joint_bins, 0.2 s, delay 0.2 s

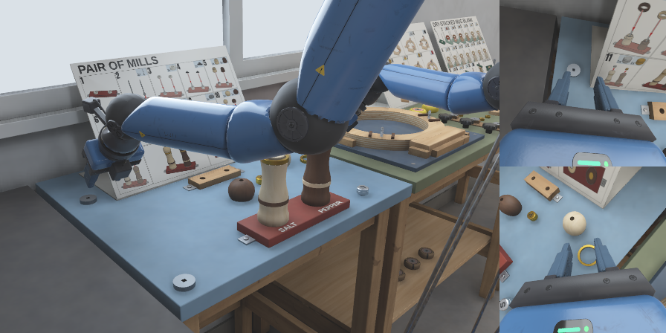R joints 11 6 83 41 -70 112, 571 -170 45, 46 54 -71, 76 -65 0, 42. L joints 15 18 70 20 -46 152, 685 325 56, 71 -6 -70, -8 -100 0, 45. Torso joints 745. Base. Camera -141 687 422, 68 -63 -38, -67 -74 0

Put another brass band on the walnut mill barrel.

128 129 127 128 128 128 191 126 141 104 125 140 133 123 128 128 128 128
